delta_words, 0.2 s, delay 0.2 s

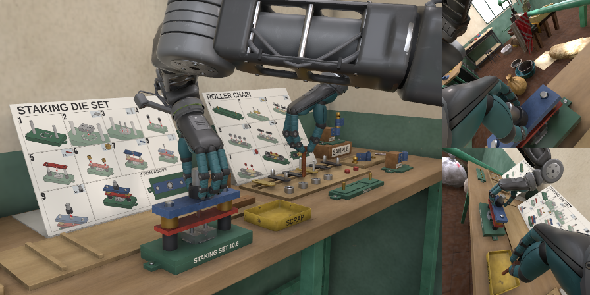R 184 179 971, 1 100 0, -100 1 -6, 5, tips 15 37 124, 21 56 125, 3 58 125, -12 52 122. L -44 230 821, 0 100 1, -54 0 84, 40, tips 15 -20 124, 21 -74 125, 4 -74 125, -13 -75 122. Base. Camera 354, 0 18 98, 100 0 0

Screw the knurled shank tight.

R right 0 close 5t500513496i500494498m501491496r500500500 L near 1 ccw 49 open 5t500503500i500497500m500498500r500497500 B500500500
